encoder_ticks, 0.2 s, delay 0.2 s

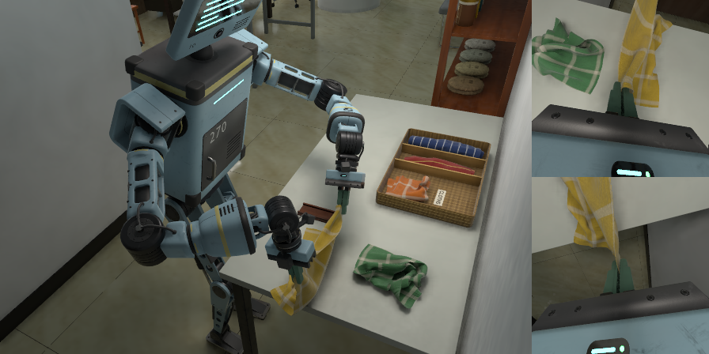R joints 70 56 -60 102 69 -88 -51, 490 -335 957, 15 3 -99, 99 0 15, 2. L joints 76 25 -78 91 76 -56 -27, 496 -20 931, 13 -58 -81, -99 -7 -12, 2. Torso joints 497. Base. Camera 809 -987 1825, -41 69 -60, 88 46 -7
2849,2690,1363,3205,2834,1052,1473,2,2917,2328,1163,3084,2910,1413,1736,2,497,0,0,2048

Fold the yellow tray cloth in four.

2867,2729,1392,3272,2885,1006,1499,0,2942,2351,1181,3166,2921,1370,1795,0,497,0,0,2048
